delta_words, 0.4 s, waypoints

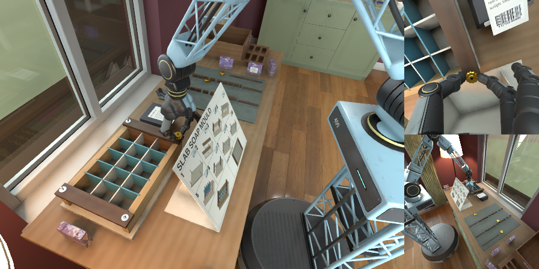R -56 605 590, -1 100 0, 71 1 70, 23, tips 0 -24 175, 30 95 177, 0 23 177, -30 95 176. Base. Camera 726, 4 72 70, 100 -6 0

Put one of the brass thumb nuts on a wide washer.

R down 1 ccw 3 close 14t500502499i500500500m500495498r500500500 B500500500
